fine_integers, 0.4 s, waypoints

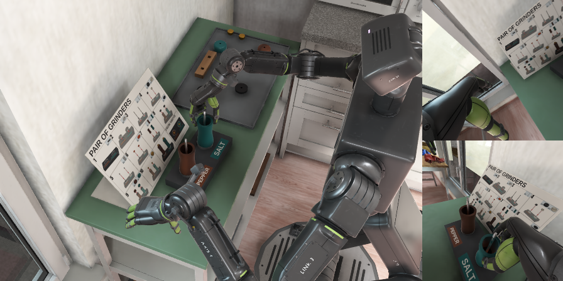R 521 -71 926, -19 33 -93, 87 50 0, 32, tips 15 13 124, 15 76 126, 6 45 63, -10 43 56, -22 42 51. L 475 369 1024, 0 0 -100, -100 0 0, 96, tips 15 12 123, 21 -106 124, 4 -106 125, -13 -107 122, -28 -104 102. Base. Camera 135 848 2085, 23 -58 -78, -93 -36 0
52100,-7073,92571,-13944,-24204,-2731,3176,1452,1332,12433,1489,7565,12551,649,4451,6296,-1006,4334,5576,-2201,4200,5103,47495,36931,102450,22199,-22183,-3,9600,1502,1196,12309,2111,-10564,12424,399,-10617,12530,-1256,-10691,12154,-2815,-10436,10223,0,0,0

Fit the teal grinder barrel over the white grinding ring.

52124,-7096,92666,-13949,-24199,-2723,3991,1429,705,12451,1445,8183,12585,651,4423,6305,-1016,4360,5550,-2164,4204,5117,47501,36946,102441,22206,-22190,-21,9600,1500,1195,12310,2112,-10563,12425,399,-10616,12531,-1257,-10692,12153,-2816,-10435,10223,-4,8,3
